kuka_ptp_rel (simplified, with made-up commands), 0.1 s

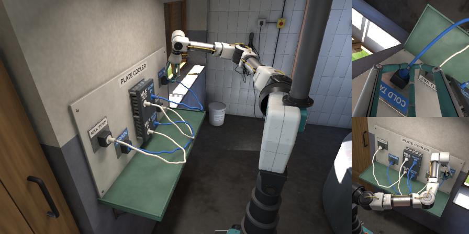R joints 108 63 -94 87 83 -91 -75, 655 -525 272, 25 -14 -96, -11 98 -17, 3, tips 0 -12 198, 4 4 199, 0 6 195. Torso joints 375. Base. Camera 99 709 782, 35 -79 -50, -92 -38 -4

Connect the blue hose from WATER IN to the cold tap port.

PTP_REL {A1 0.00, A2 0.10, A3 0.01, A4 0.27, A5 -0.01, A6 -0.02, A7 0.17}
GRIP(63.0)
SET_thumb({thumb_x 0.0, thumb_y -9.5, thumb_z 5.3})
SET_index({index_x 9.9, index_y 6.0, index_z 9.1})
SET_middle({middle_x -9.5, middle_y 5.0, middle_z 7.9})
SET_base({forward 0.2, left 0.1, turn_left -0.05})
